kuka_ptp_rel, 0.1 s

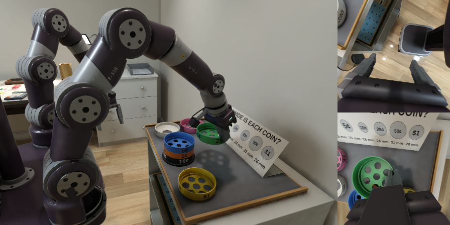R joints 7 16 9 100 3 28 -7, 539 -238 141, 43 -3 -90, -4 -100 1, 4. L joints 24 2 15 132 29 41 40, 299 215 69, 3 -34 -94, -100 3 -5, 94. Torso joints 551. Camera 21 -601 486, 55 73 -40, 80 -60 1

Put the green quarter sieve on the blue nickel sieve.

R: PTP_REL {A1 -2.17, A2 -2.99, A3 0.88, A4 3.54, A5 -1.97, A6 -1.42, A7 3.70}
R: GRIP(0.0)
L: PTP_REL {A1 -0.04, A2 0.05, A3 0.00, A4 -0.05, A5 -0.01, A6 0.00, A7 0.04}
